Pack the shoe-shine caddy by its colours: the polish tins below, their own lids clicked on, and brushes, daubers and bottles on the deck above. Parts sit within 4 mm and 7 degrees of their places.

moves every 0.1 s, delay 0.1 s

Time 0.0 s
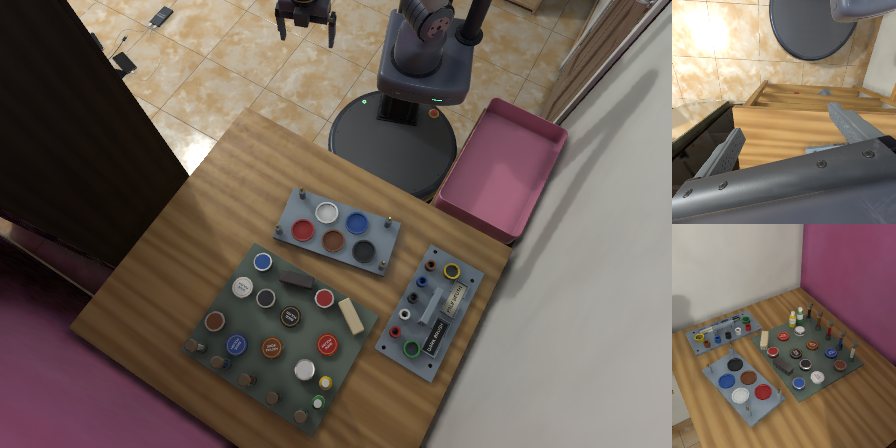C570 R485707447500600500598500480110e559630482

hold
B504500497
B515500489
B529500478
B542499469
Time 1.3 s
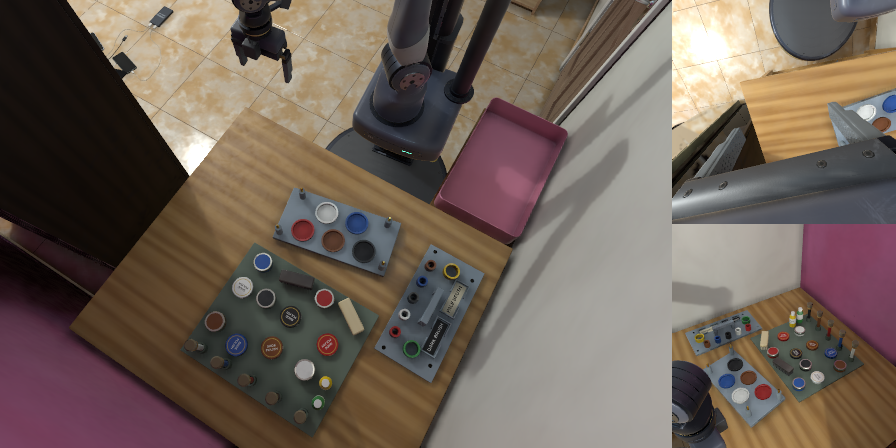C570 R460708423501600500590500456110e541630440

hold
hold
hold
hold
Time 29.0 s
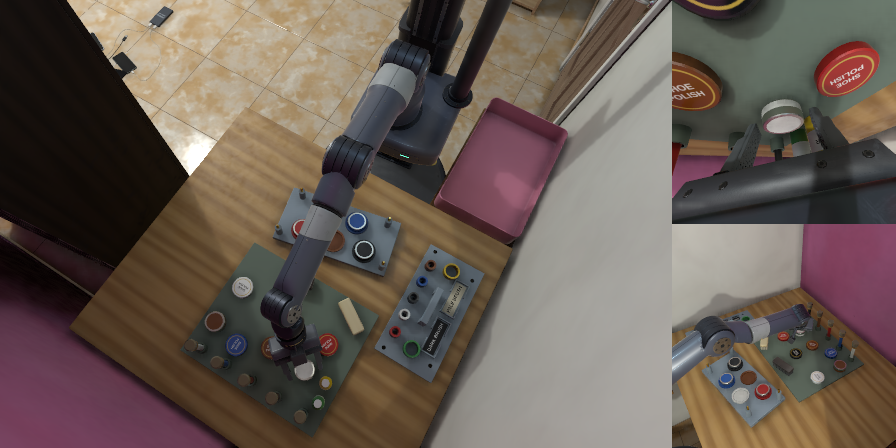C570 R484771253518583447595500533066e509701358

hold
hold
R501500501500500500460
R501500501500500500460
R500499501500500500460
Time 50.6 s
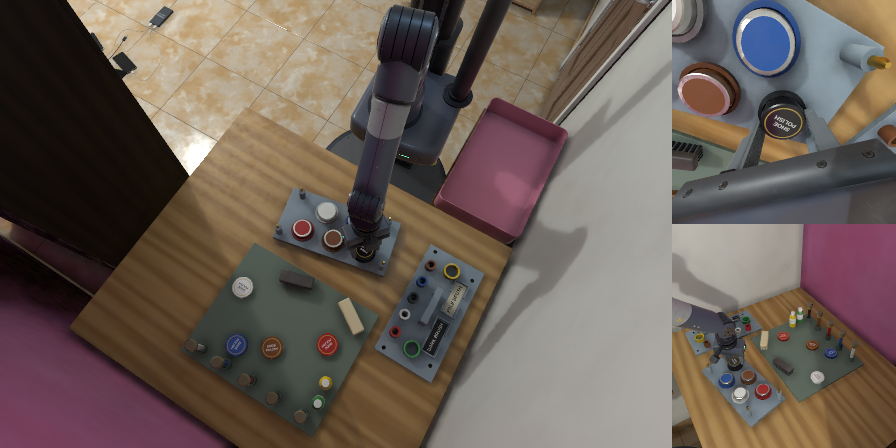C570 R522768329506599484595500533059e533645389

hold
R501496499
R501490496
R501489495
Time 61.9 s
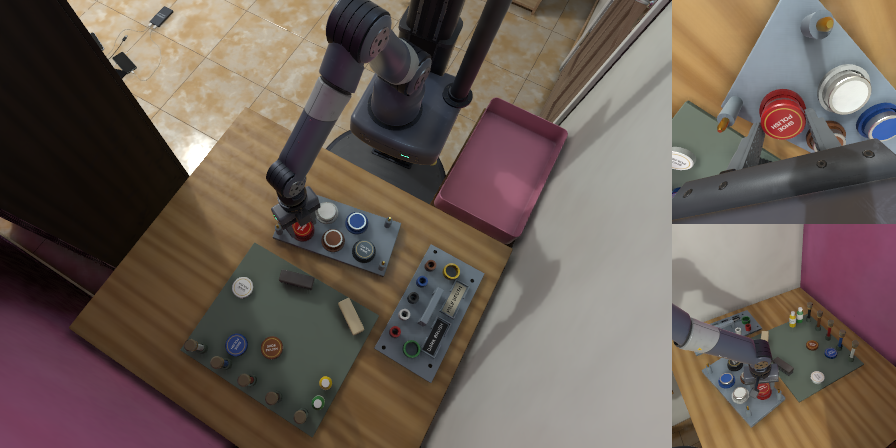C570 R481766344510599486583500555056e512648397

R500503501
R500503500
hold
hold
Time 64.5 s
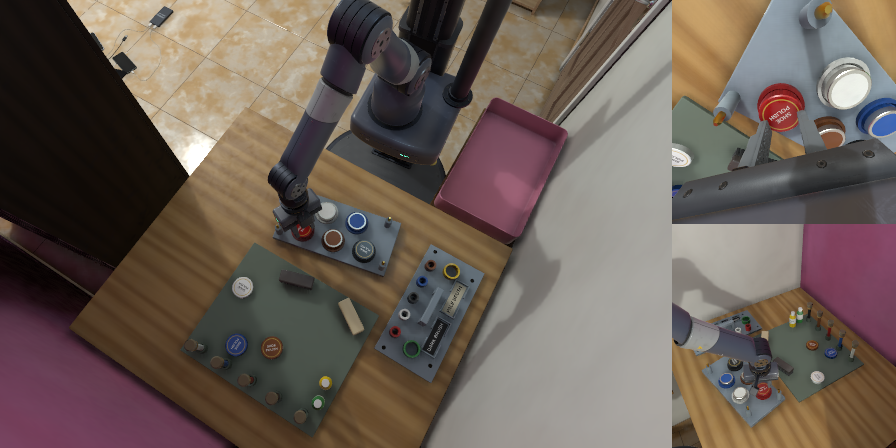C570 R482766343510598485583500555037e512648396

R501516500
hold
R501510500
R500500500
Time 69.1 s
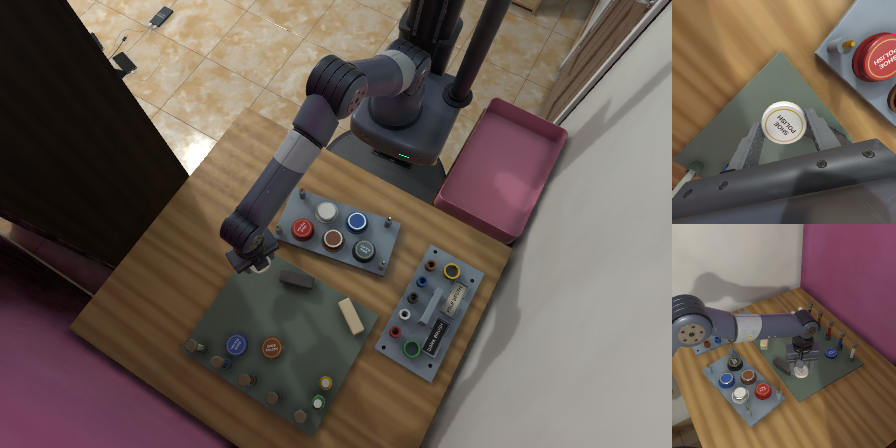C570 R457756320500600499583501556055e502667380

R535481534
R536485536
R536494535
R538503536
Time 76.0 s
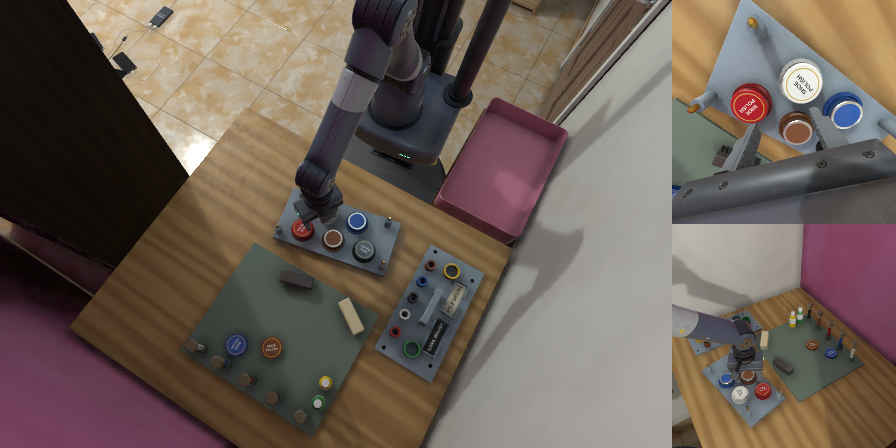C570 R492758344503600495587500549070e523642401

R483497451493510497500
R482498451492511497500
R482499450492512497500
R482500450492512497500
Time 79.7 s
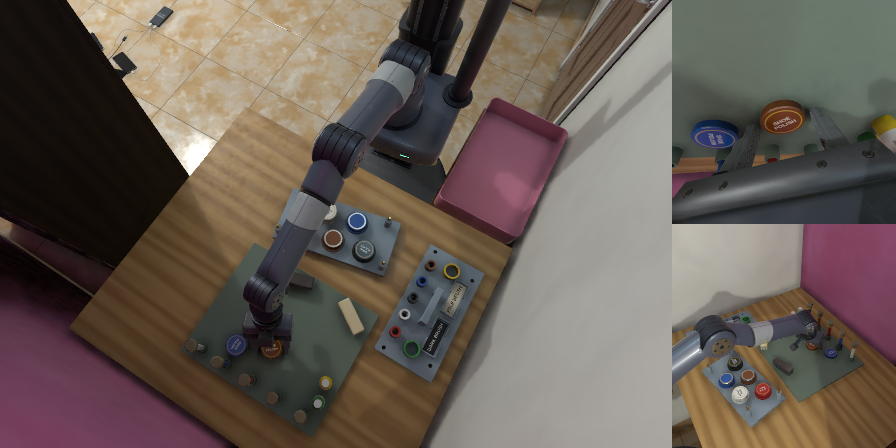C570 R463773266497590456600500494058e504696362

R501499501500500500460
R500499501500500500490
R501494502500500500490
R502485505500500500490
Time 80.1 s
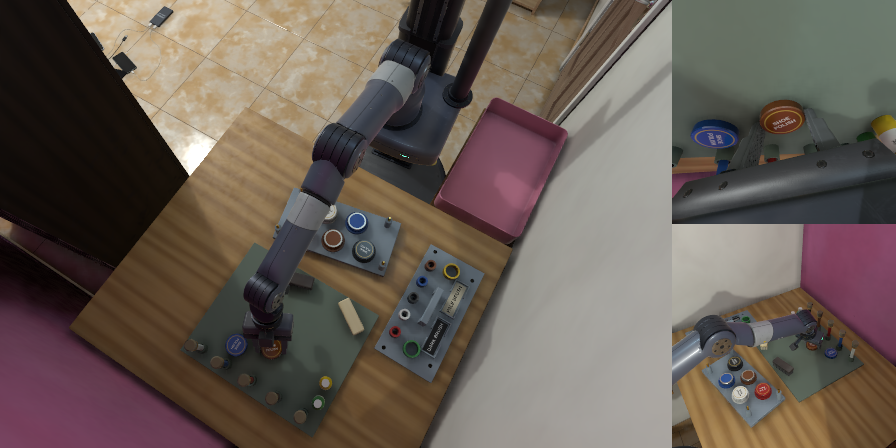C570 R463773266497590456600500494055e504696362

R507477513
R514475527
R519476537
R521478541
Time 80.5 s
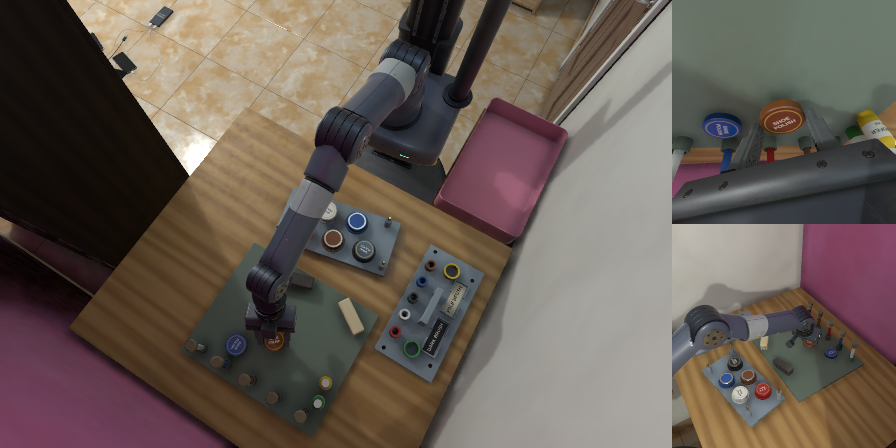C570 R466765272497590456600500494055e506682367

R523481543
R523485544
R523489544
R524493545
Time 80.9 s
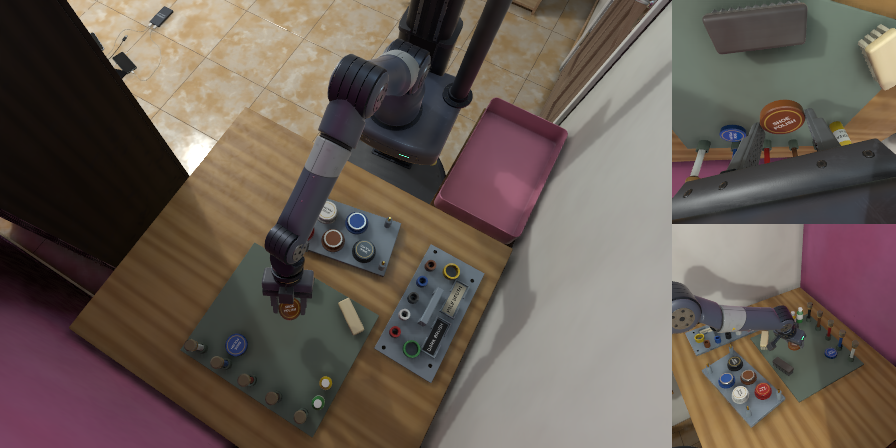C570 R476757290497589455600500494055e513661379

R524497546
R524499546
R525500547
R524502546
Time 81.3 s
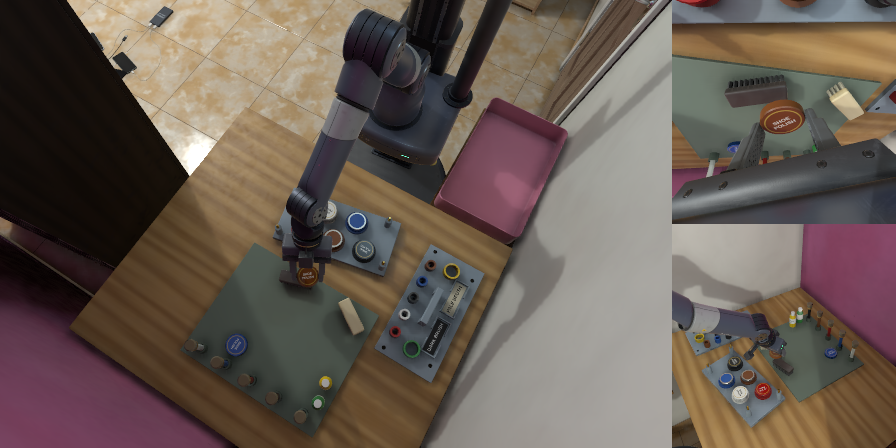C570 R488755312497589455600500494055e522645394

R523506545
R522510542
R518513535501500500500
R512514524
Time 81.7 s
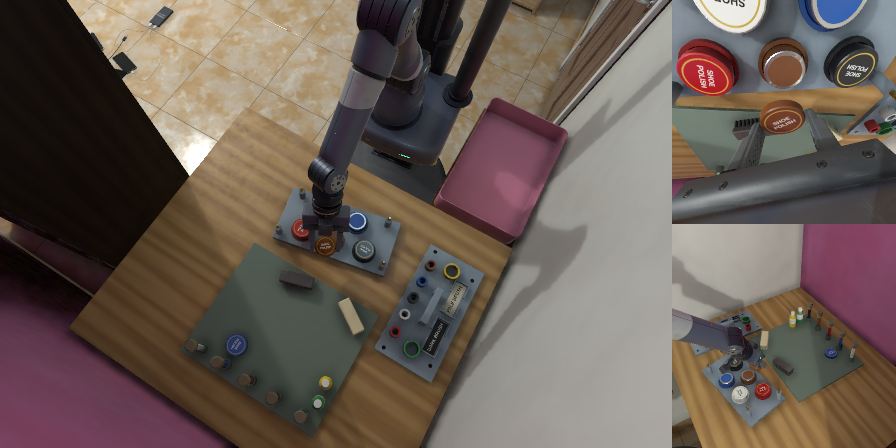C570 R499759331497590456600500494055e526640403

R507511513
hold
hold
hold
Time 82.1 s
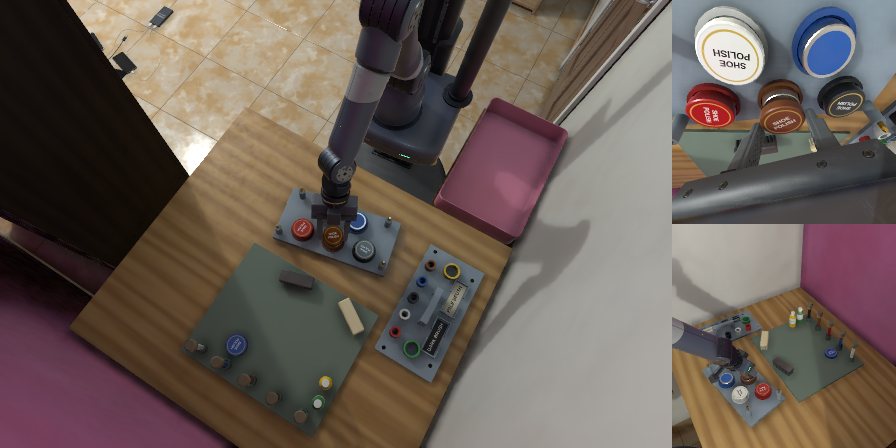C570 R501763336497590456600500494055e526640402

R500500501
hold
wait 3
R500500500
hold
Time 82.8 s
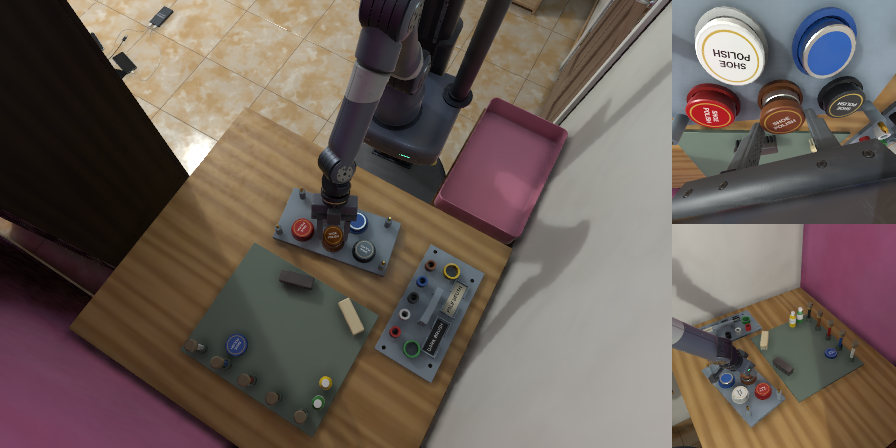C570 R501763336497590456600500494055e526640402

hold
R500499500
hold
R500500500
R500504501
R500508501
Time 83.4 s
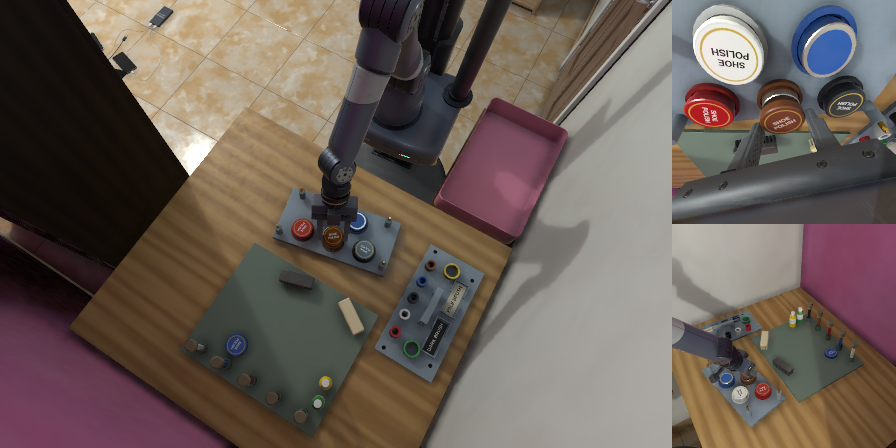C570 R501763336497590456600500494055e526640402

R500507501
R500505501
R500504501
R500503500
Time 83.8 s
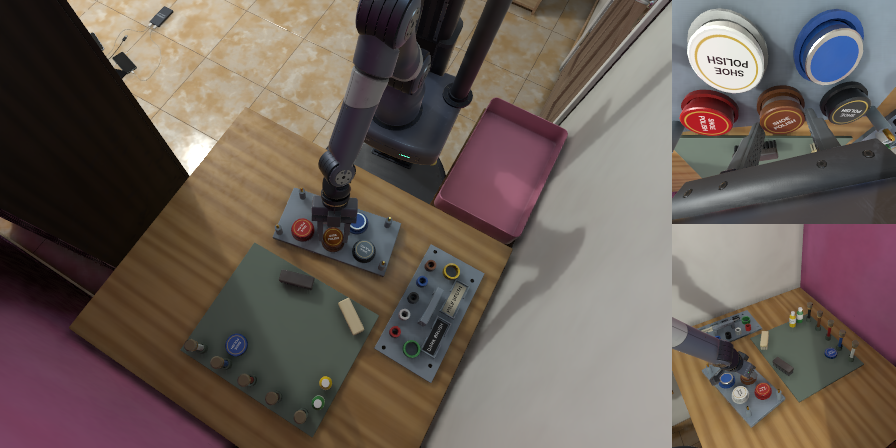C570 R501766336497590456600500494055e524642399

R500503501
R500503501
hold
hold
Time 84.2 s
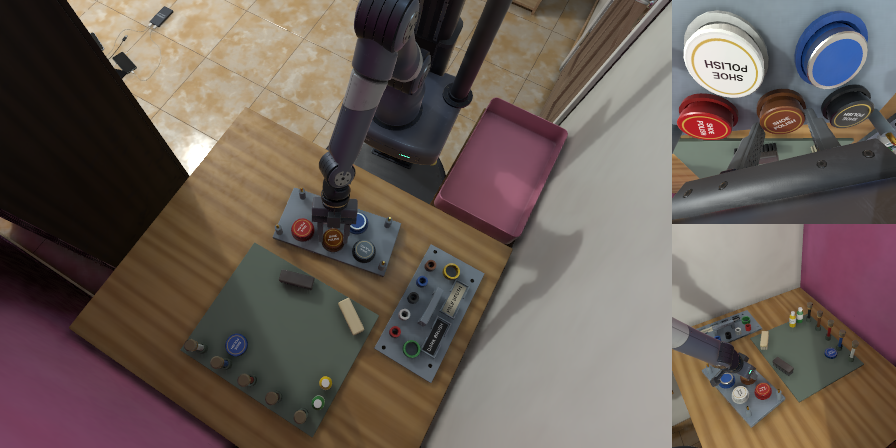C570 R501767336497590456600500494055e524642399

R500500501500500500511
hold
hold
hold
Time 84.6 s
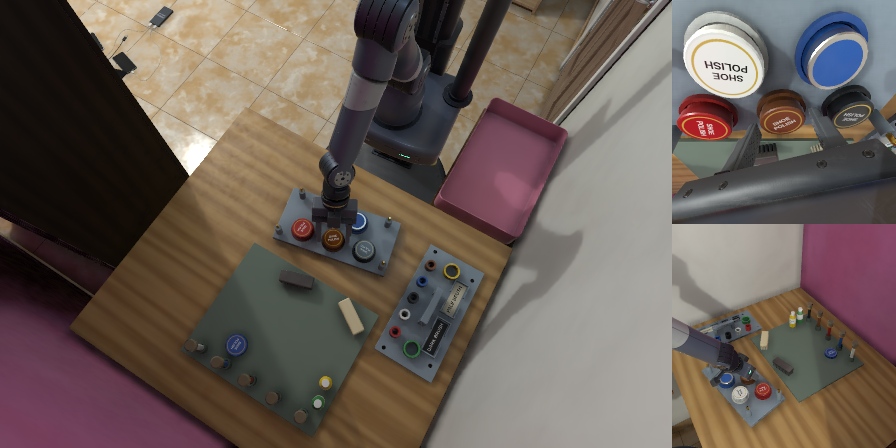C570 R501768336497590456600500494066e524642399

R500498500
R500493498
R500489497
R500491498
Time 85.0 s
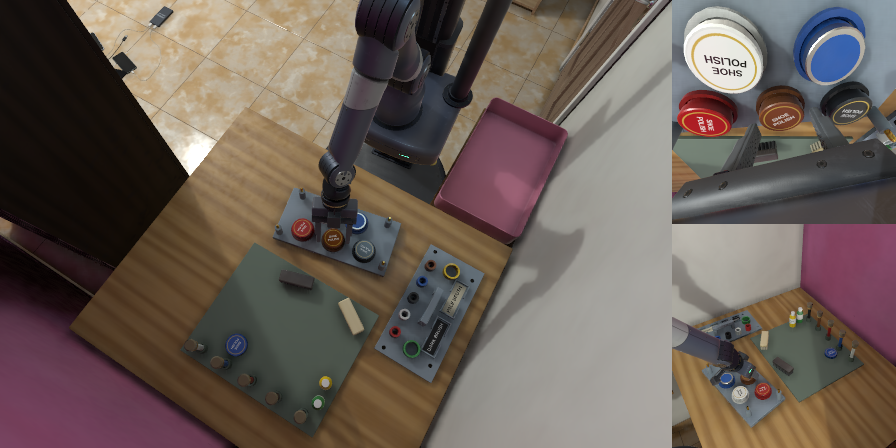C570 R501765335497590456600500494066e525641400

hold
hold
hold
R500500501499500500471
hold
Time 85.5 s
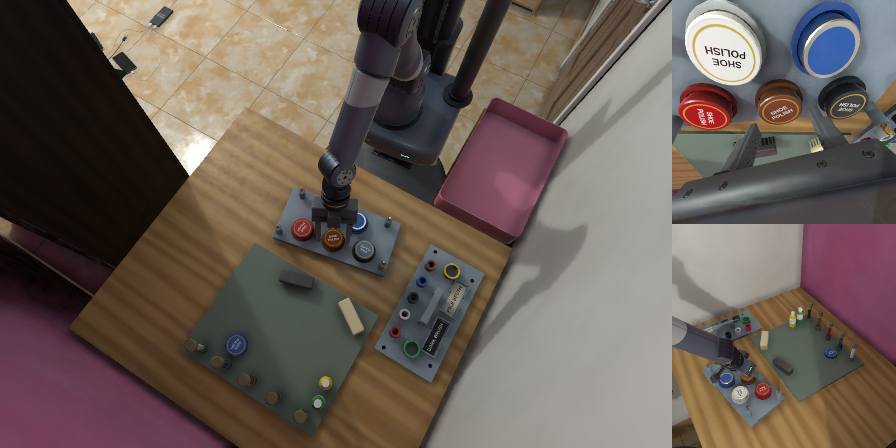C570 R501764335497590456600500494066e525641400

hold
hold
hold
hold
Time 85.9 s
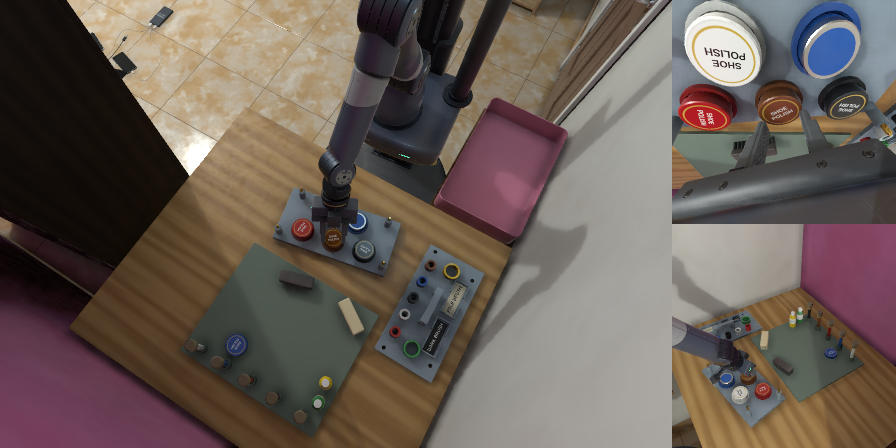C570 R501764335497589455600500494037e525641400

R500502500
R500507500
R499510500
R500512500
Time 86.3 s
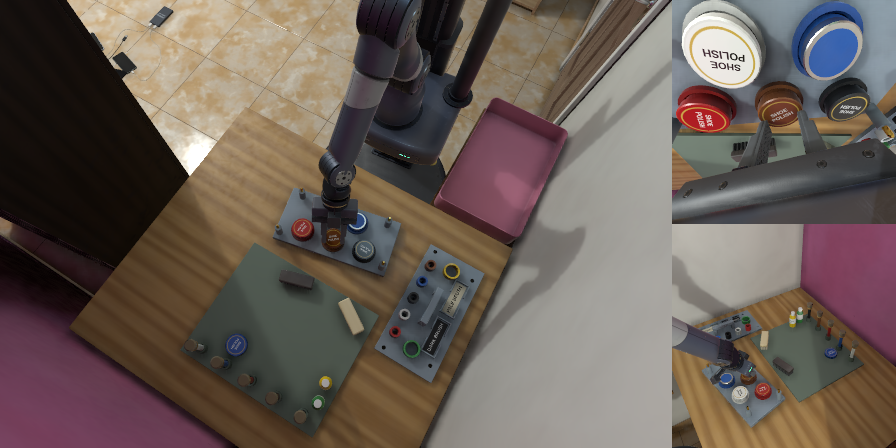C570 R501765335497589455600500494037e524642399

R499514500
R499514500
R500509500502500500500
R500500501
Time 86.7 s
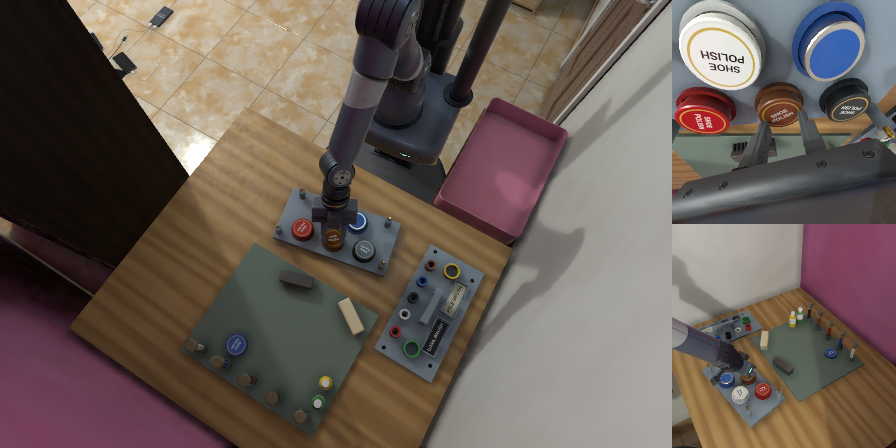C570 R501766335497589454600500494037e524642399

R500495501
R500495501
hold
hold
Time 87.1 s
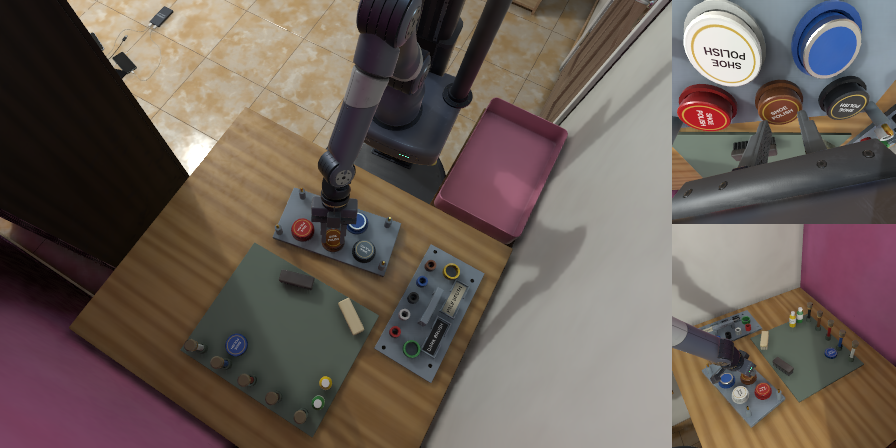C570 R501765335497590456600500494037e525641400

hold
R495490496500501500536
R490482489499502500500
R480481478499504500500
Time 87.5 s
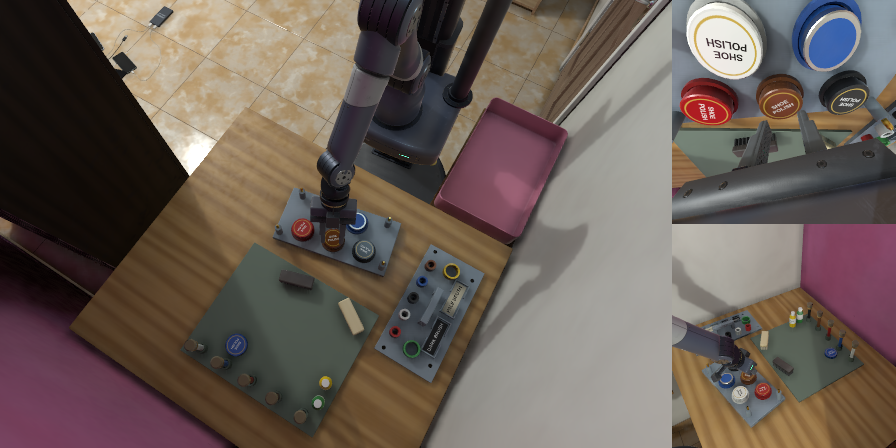C570 R500762333497590456600500493037e525641401

R471485467498506500500
R465490461498508500500
R464495460497509500500
R463498460497510501500
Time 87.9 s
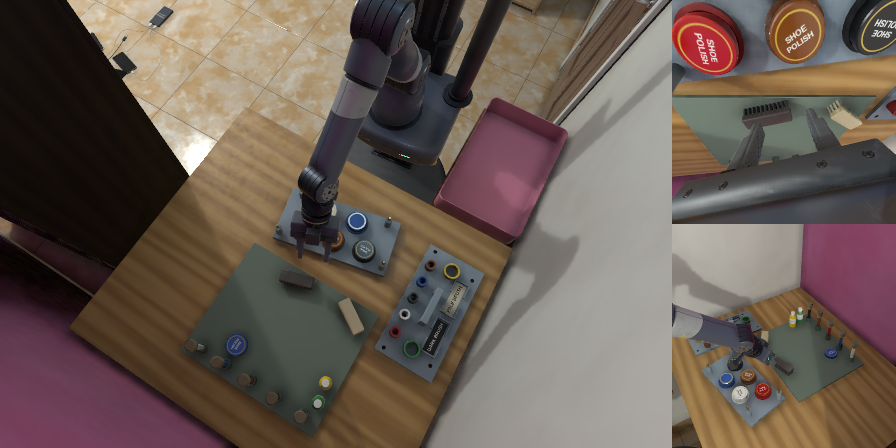C570 R487756319492589454599500483060e522643397

R463499460497510501500
R464500460497510501500
R463502460497511501500
R464504460497511501500
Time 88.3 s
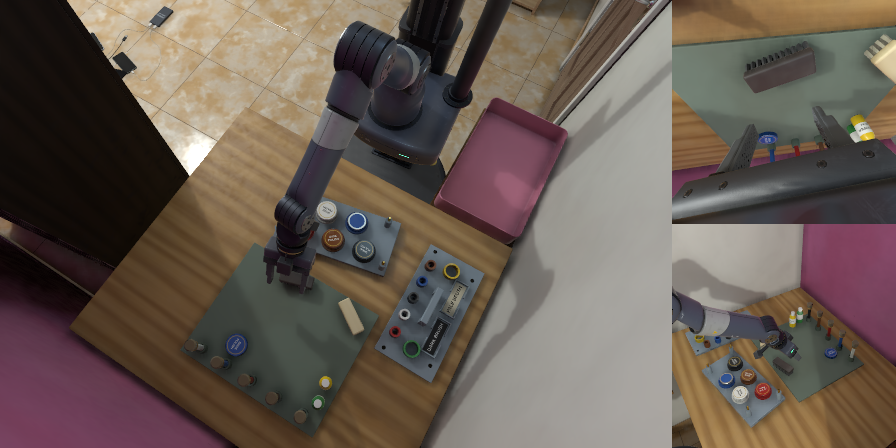C570 R470756301484587453595500468073e515653387

R464505461497510501500
R463507460497510502500
R464508460497509502500
R466510462497508501500
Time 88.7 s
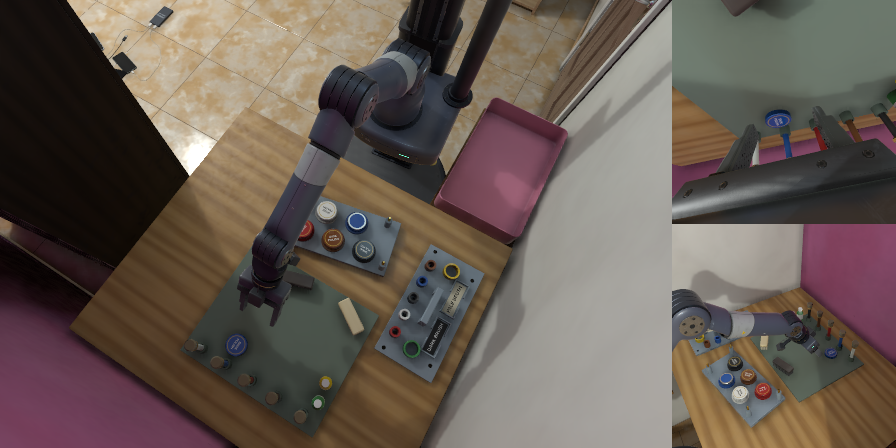C570 R454759283475585453588500453073e508668376

R468512466497507501500
R475514473498505501500
R484513482499503501500
R493506492
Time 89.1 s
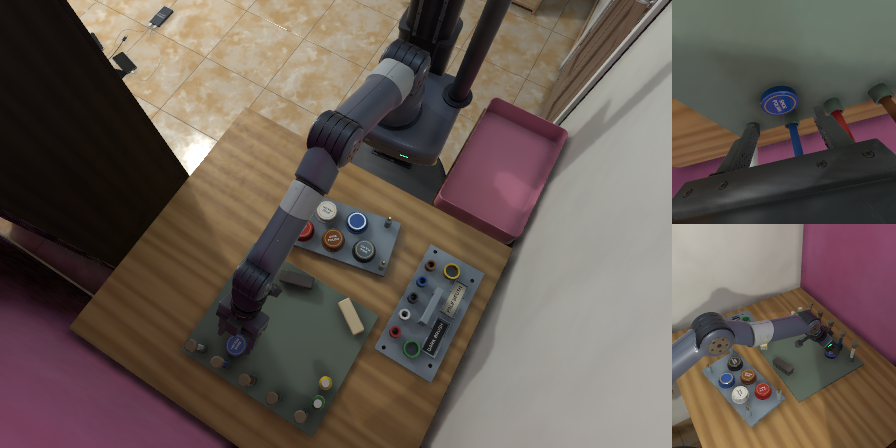C570 R441765269470583454584500445073e502690366

hold
hold
hold
hold
hold
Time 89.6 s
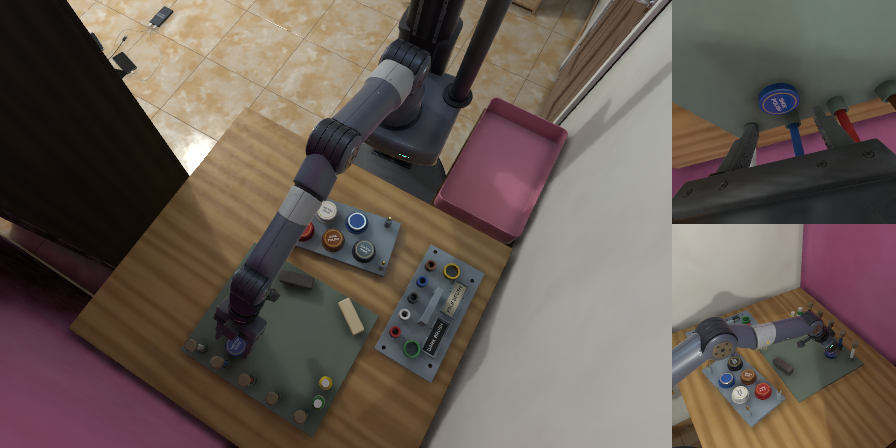C570 R440766268469583454583500445073e501695364

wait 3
R501507501
R501514501
R500517501
R500512501
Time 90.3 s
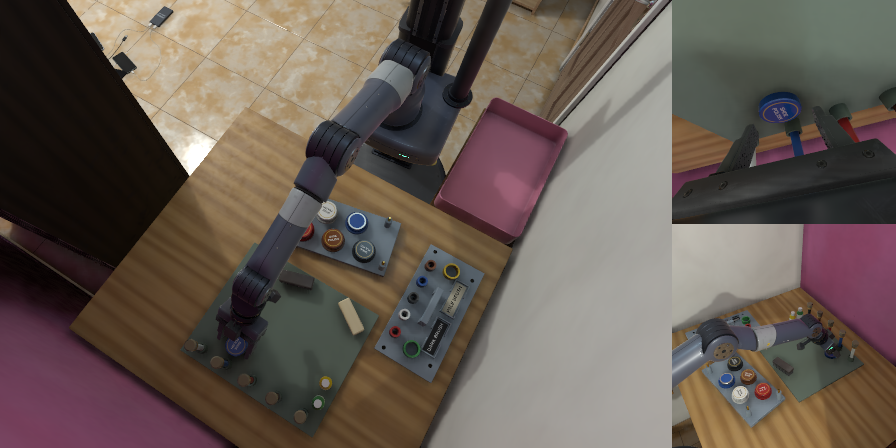C570 R440770268469583454583500445073e501696364

R500506501
hold
hold
hold
R500499501500500500460
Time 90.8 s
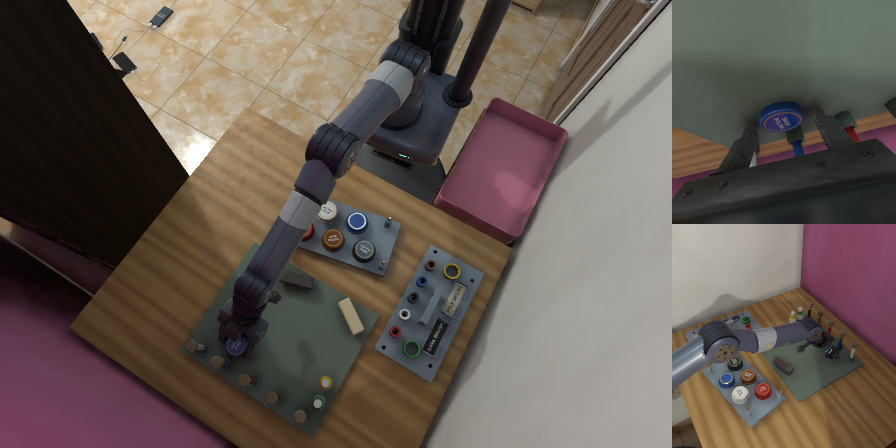C570 R440773268469583454583500445073e500698364

R500499501500500500460
R500500501500500500460
R500499501499500500460
R500499501499500500490
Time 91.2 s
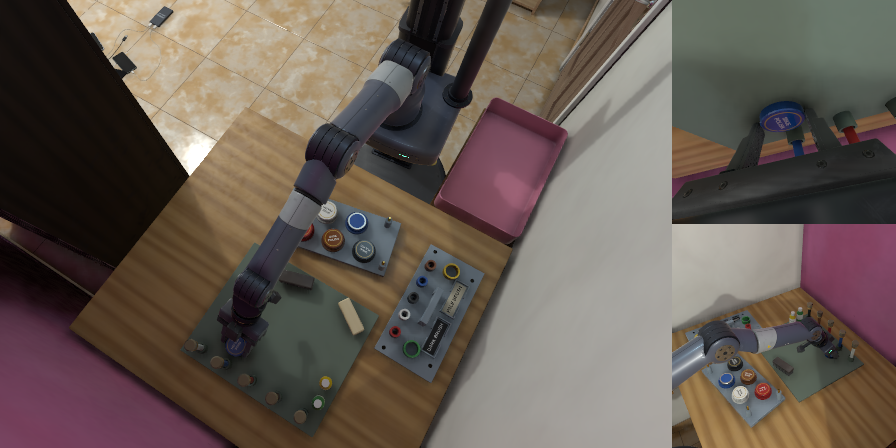C570 R440773268469583453583500445056e500698364

R500499501500500500490
R500493501500500500490
R501482501
R500467501
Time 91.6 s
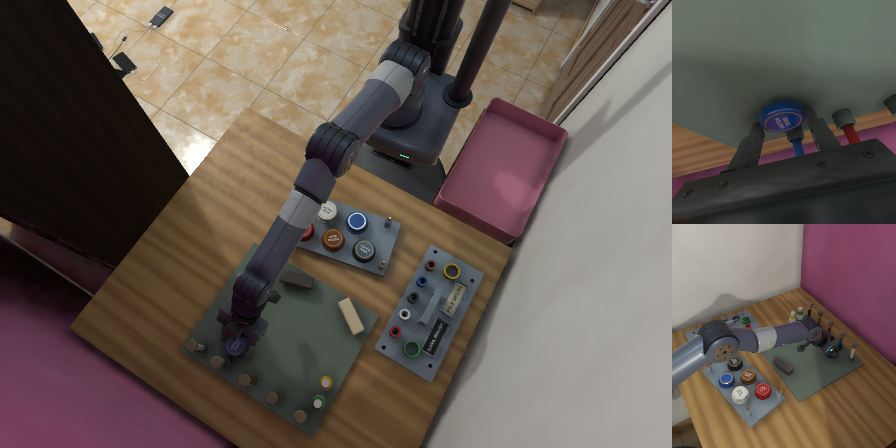C570 R440770268469583453583500445056e501696364

R500454501
R500447501
R501444501
R508456508501501500500
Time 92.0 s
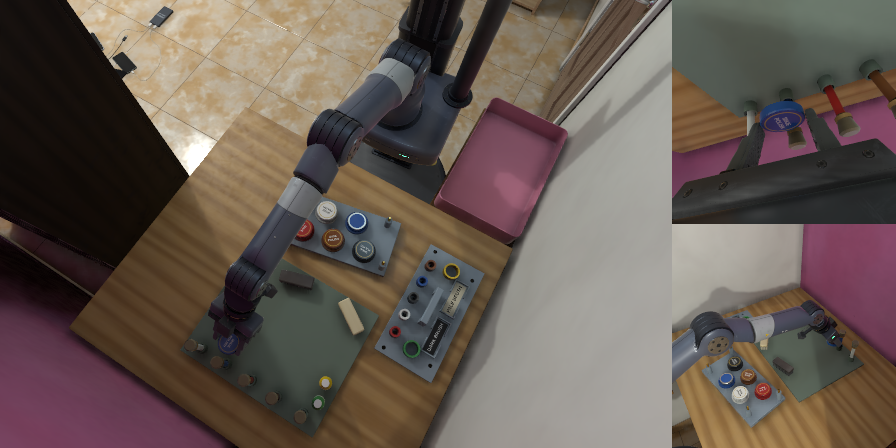C570 R440751268469583453583500445056e502689366

R519476520500502500500
R527491529500503500500
R532498536500504500500
R536502540500505500500
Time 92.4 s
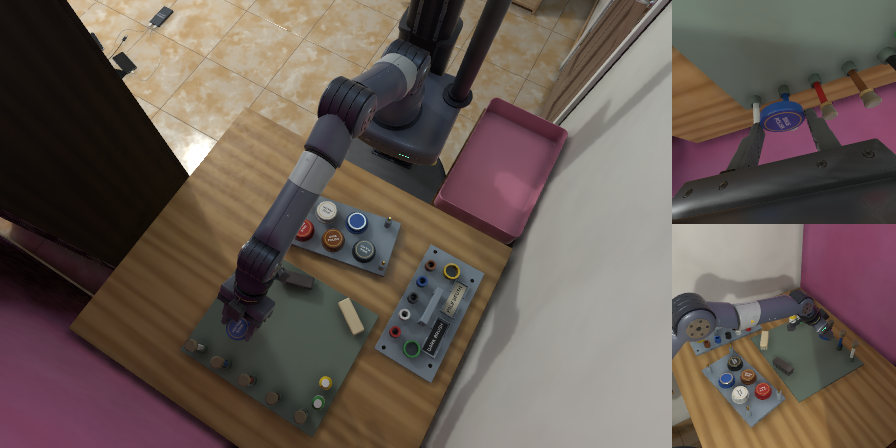C570 R451742279467583454581500441056e510667375

R538505542500505500500
R537507541501506499500
R538508541501506499500
R538508541501506499500
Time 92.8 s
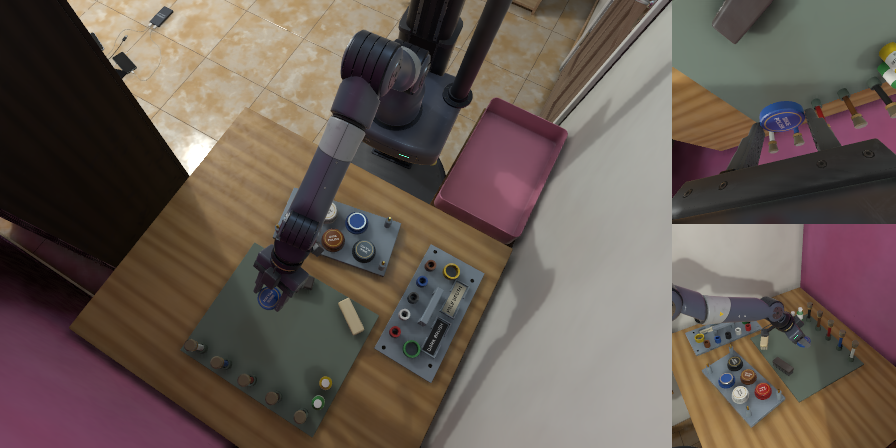C570 R467744297463582457575500434056e520652386

R538508542501506499500
R537508542501507500500
R537509541500507500500
R537510540500506499500
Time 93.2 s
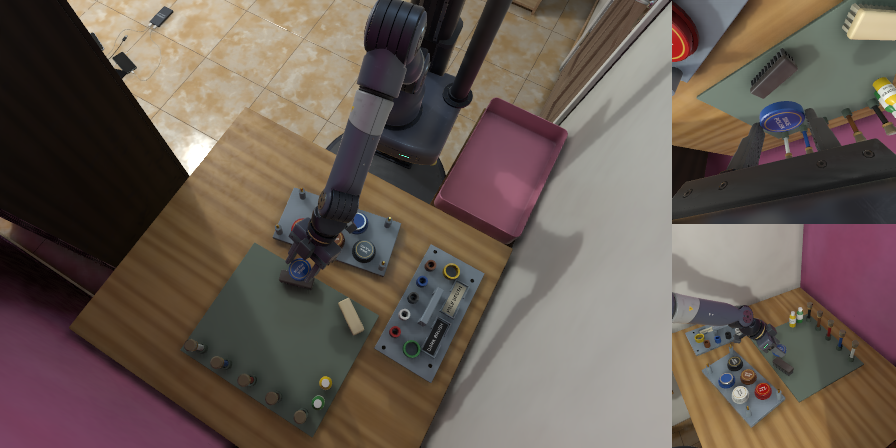C570 R482748313459582461569500428056e528644393

R536510540501506499500
R537510541501506499500
R537511541500506499500
R536513540500506500500
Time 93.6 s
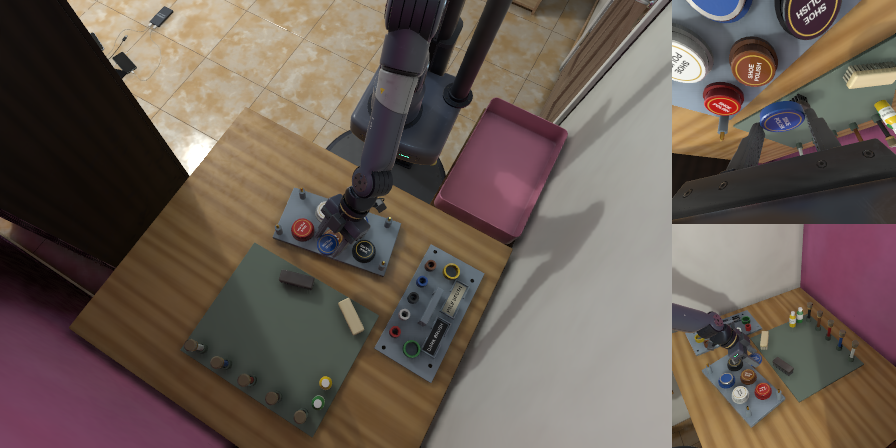C570 R500753332456583465562500422056e538638402

R536515540500506500500
R533517537501505499500
R525517529501503499500
R516516519500502499500
